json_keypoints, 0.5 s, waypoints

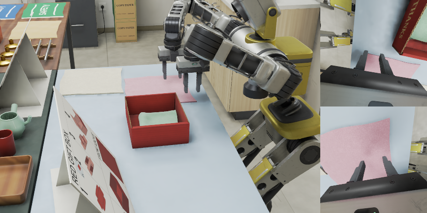R 304 -213 48, 0 0 -100, -100 0 0, 51. L 268 -29 74, 0 0 -100, 100 0 0, 34. Base. Camera 602 1300 739, -14 -87 -48, -99 16 -1
{"right": {"points": [304.1, -213.5, 168.1, 339.2, -213.3, 48.0, 268.6, -212.9, 48.1]}, "left": {"points": [267.6, -29.6, 193.6, 294.4, -29.3, 73.6, 240.8, -29.4, 73.6]}, "base": [0.0, 0.0, 0.000]}

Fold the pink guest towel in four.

{"right": {"points": [270.4, -279.5, 157.9, 295.8, -279.2, 37.8, 244.4, -278.9, 38.0]}, "left": {"points": [265.6, -68.5, 158.2, 292.6, -68.5, 38.3, 239.0, -68.6, 38.2]}, "base": [-0.2, 0.0, 0.000]}
